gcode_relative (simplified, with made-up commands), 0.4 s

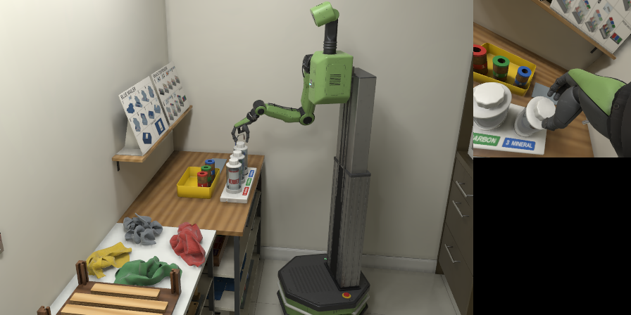R 448 -284 237, 2 3 -100, 87 -50 0, 50, tips 12 9 124, 25 74 126, 6 74 125, -10 43 56. Base. Camera 827 2264 1141, -13 -92 -37, -99 14 -1

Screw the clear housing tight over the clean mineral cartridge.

G91 G1 X1.2 Y1.0 Z0.9 A-0.8 B0.3 C1.4 S92.6
M100 (thumb) 1.5 -14.7 0.5
M100 (index) -1.2 22.3 0.2
M100 (middle) 0.1 22.1 0.2
M100 (ring) 0.1 -1.2 7.4
